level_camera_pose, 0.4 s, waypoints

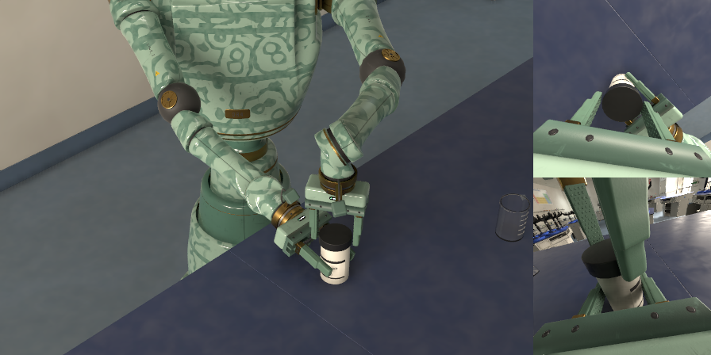R 109 1178 1262, 67 25 -70, -72 -1 -70, 55. L 105 1116 1268, 0 100 0, -96 0 26, 69. Camera 1218, -1 61 79, 100 2 0
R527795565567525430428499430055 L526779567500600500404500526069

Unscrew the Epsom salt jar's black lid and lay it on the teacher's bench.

R527795565567525430428499430086 L535770568500600500407500538059
